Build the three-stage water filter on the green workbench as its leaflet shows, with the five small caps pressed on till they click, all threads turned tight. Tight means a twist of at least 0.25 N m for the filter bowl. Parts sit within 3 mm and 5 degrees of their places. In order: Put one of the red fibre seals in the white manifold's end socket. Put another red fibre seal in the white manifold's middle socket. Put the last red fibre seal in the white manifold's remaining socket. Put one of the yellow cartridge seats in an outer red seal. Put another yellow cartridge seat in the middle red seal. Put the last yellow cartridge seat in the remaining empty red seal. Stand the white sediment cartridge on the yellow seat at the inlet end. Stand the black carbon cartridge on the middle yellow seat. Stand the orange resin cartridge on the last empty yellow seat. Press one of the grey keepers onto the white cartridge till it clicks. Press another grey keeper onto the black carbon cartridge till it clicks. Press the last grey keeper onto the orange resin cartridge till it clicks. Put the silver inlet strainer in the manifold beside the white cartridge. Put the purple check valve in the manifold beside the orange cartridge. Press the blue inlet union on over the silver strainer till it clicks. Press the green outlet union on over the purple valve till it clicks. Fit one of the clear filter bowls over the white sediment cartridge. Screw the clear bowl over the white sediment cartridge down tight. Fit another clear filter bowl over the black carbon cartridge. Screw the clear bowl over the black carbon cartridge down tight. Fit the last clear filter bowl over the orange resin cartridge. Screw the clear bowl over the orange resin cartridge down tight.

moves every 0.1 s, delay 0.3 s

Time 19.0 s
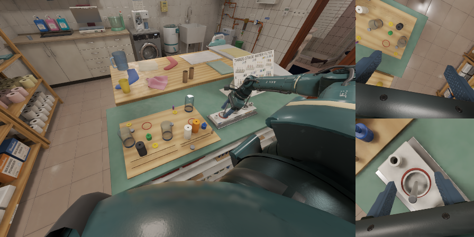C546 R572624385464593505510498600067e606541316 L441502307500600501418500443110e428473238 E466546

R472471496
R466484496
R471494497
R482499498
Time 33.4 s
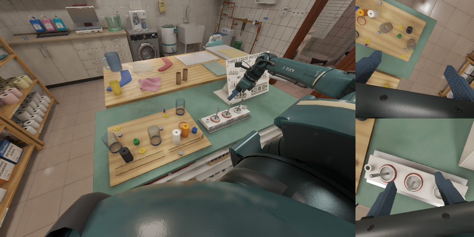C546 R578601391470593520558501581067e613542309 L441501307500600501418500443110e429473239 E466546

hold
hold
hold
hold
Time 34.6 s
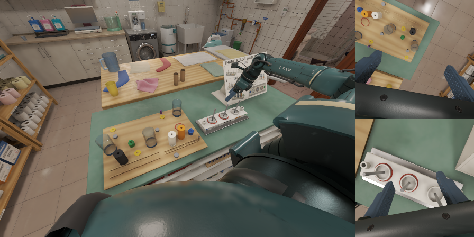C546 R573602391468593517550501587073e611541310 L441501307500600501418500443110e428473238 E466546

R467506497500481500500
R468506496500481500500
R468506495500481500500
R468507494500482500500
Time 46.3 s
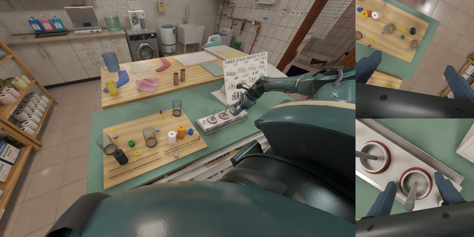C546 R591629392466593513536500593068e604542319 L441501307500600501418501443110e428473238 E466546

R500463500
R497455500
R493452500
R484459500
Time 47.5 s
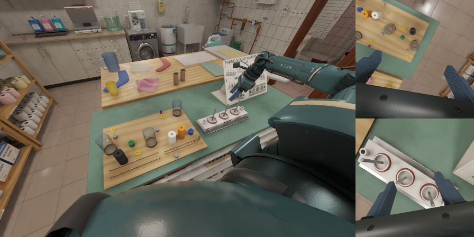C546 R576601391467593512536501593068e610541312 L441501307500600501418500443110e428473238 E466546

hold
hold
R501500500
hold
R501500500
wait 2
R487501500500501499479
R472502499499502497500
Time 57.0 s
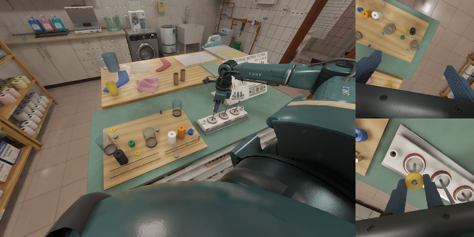C546 R554609374500600499536501593029e603539320 L441501307500600501418501443110e428473238 E466546

R500528500
R500525499e494500507
R500518499e496500505
R501511500500500500511e497500504
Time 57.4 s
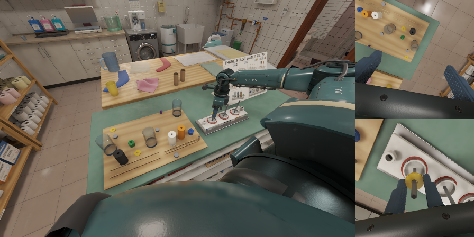C546 R554621374500600499536501593029e600541323 L441501307500600501418501443110e428473238 E466546

R501506500
hold
hold
R499499500
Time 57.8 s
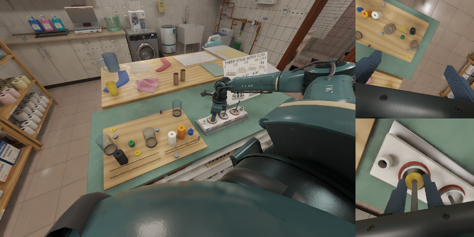C546 R554628373500600499536501593038e599540325 L441501307500600501418501443110e428473238 E466546

R499493500
R500484500
R500471500
R500462500
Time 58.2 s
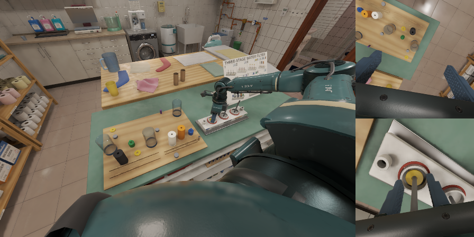C546 R554627373500600499536501593040e599540324 L441501307500600501418500443110e428473238 E466546

R500459500
R500462500
R500469500
R500479500
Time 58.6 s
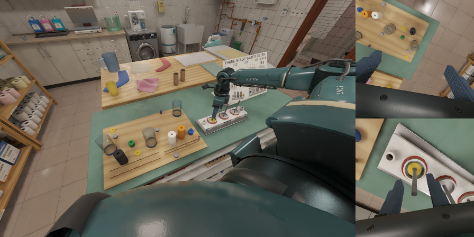C546 R554615373500600499536501593040e602539322 L441501307500600501418501443110e428473238 E466546

R500489500
hold
hold
hold
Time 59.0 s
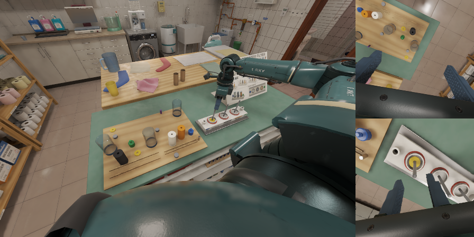C546 R554603374500600499535501593040e604539319 L441501307500600501418500443110e428473238 E466546

hold
B500501501
B501505507
B504512520
B506520534
B508526544
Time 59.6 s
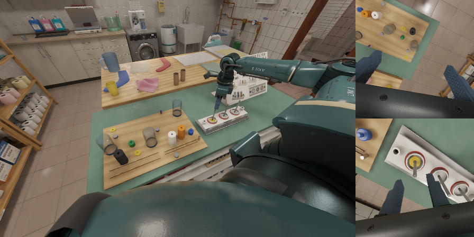C546 R554603373500600499535501593040e604539319 L441501307500600501418500443110e428473238 E466546

B509530550
B509531551
B508529548
B507525541
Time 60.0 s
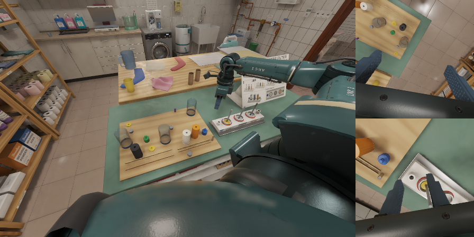C546 R554603373500600499535501593040e607539318 L441501307500600501418500443110e430473240 E466546

B505518530
B503509516
B502504509
B505508517
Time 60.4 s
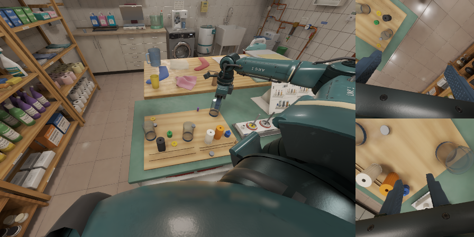C546 R555603373500600499536501593040e606539319 L441501307501600501418501443110e430473240 E466546

B511517534
B516525550
B518530558
B518531559
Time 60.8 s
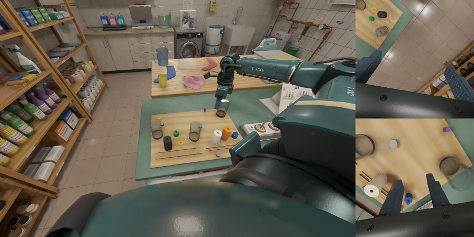C546 R554603373499600499536502593040e604539318 L441501307500600500418500443110e428473239 E466546

B517528553
B513521542
B508512525
hold
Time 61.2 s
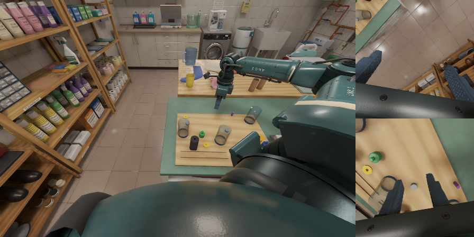C546 R554603373500600499535501593040e604539320 L441501307500600501418501443110e428473238 E466546

hold
hold
hold
hold
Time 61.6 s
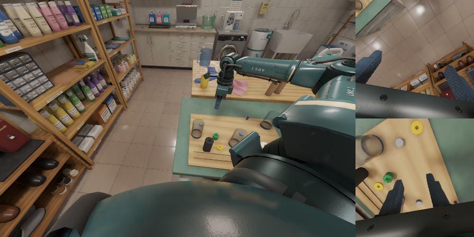C546 R554603373500600499536501593040e604539320 L441501307500600501418501443110e428473238 E466546

hold
hold
R492510506500505500506
R482520512500510500500
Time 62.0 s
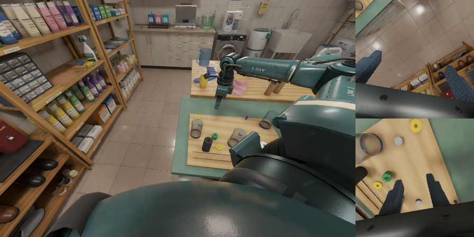C546 R554603373500600499536501593040e604539320 L441501307500600501418501443110e428473238 E466546

R474530518501514500500
R470535521501516500500
R470537520501514500500
R473536518501511500500
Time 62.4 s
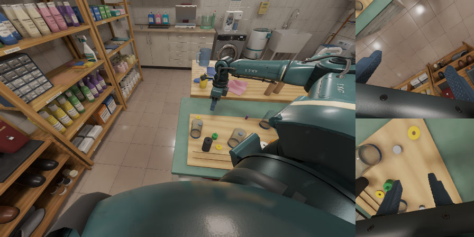C546 R549608377500600499544501590046e600538323 L441501307500600501418501443110e428473238 E466546

R481530513501507500500
R488522508501504500500
R495512504
R499504501
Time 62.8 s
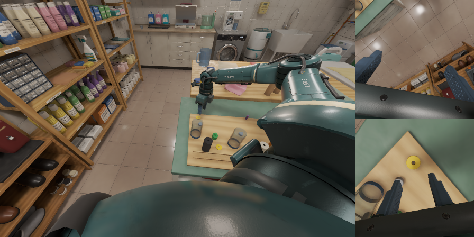C546 R537625386500600499561500579046e583541336 L441501307500600501418500443110e428473238 E466546

hold
hold
hold
hold
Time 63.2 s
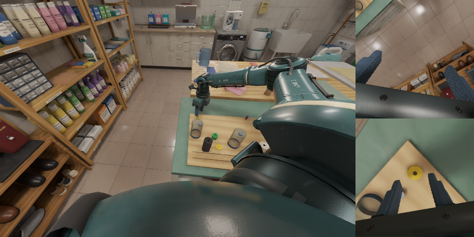C546 R536628387500600500562500578046e581543337 L441501307500600501418500443110e428473238 E466546

R500509500
R501518500500501501500e493503504
R501521500e492504504
R500518500e496506501
R500514499
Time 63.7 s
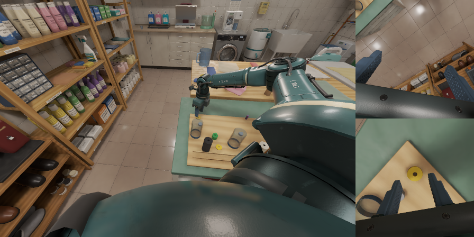C546 R536631387500600500563500578046e581543337 L441501307500600501418501443110e428473238 E466546

R500508500
R500504500
hold
hold
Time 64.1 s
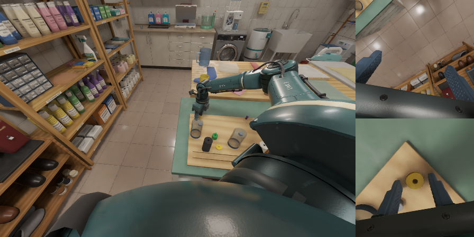C546 R536638386499600500563500578046e578545338 L441501307500600501418500443110e428473238 E466546

R500500500500500500481
hold
hold
hold
hold
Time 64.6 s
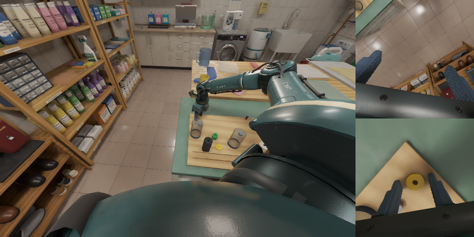C546 R536638386499600500563500578040e578546338 L441501307500600501418501443110e428473238 E466546

hold
R501493500
R503484500
R508473499
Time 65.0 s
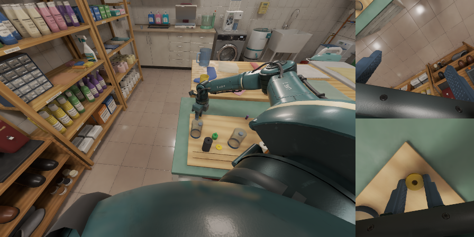C546 R536638386499600500563500578030e578546338 L441501307500600501418500443110e428473238 E466546

R513466498500499500500
R521462498
R527462498
R533464497499499500500
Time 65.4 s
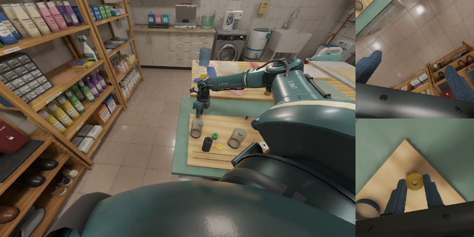C546 R537632386499600500563500578030e582543337 L441501307500600501418501443110e428473238 E466546

R535466497499498500500
R538469496499498499500
R539472496
R537474496499499500500
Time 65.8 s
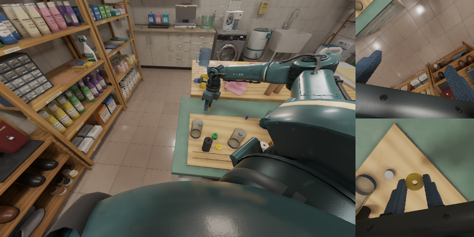C546 R548616385499600500562500579030e593539330 L441501307500600501418501443110e428473238 E466546

R534477497499498500500
R527482498
R519488498
R509494499
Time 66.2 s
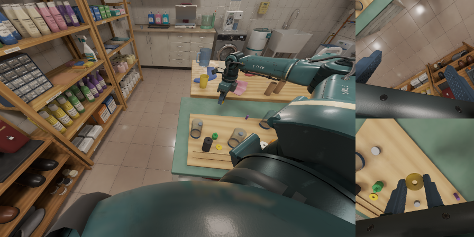C546 R566602383499600499560501580030e604539319 L441501307500600501418501443110e428473238 E466546

R503498500
hold
hold
B499499499
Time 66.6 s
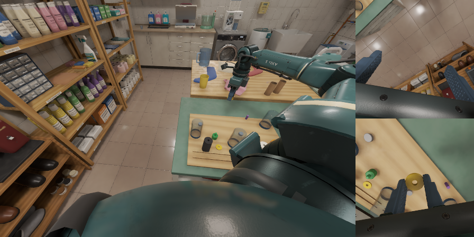C546 R573597382499600499559501581030e606539316 L441501307500600501418501443110e428473238 E466546

B496495491
B491488476
B485480459
B481474448
B478471443
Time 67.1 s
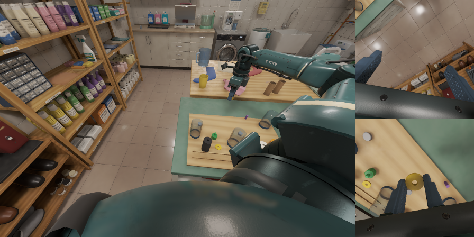C546 R573597382500600499559501581030e607539317 L441501307500600501418501443110e429473238 E466546

B479472444
B482476452
B487483465
B493491481
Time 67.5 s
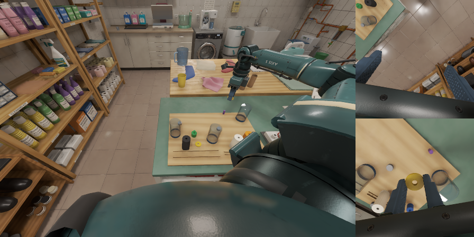C546 R573598382499600499559501581030e606539316 L441501307500600500418500443110e428473238 E466546

B497495490
B497492485
B494484472
B491477458
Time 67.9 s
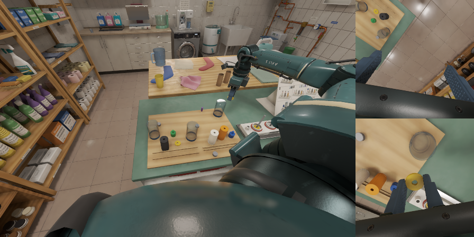C546 R573598382499600499559502581030e605539316 L441501307500600500418500443110e428473238 E466546

B489471449
B488469446
B488471449
B490476456
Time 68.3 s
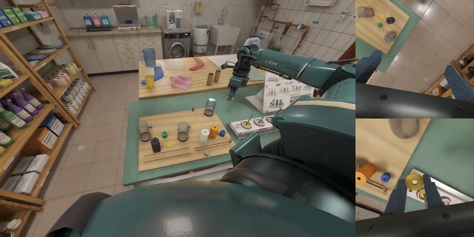C546 R573597382500600499559501581030e607539317 L441501307500600501418501443110e429473238 E466546

B493482467
B496489481
hold
hold
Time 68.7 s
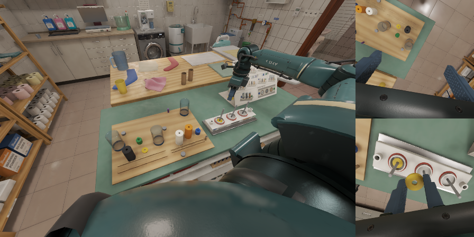C546 R573598382499600499559502581030e606539316 L441501307500600500418500443110e428473238 E466546

hold
hold
hold
hold
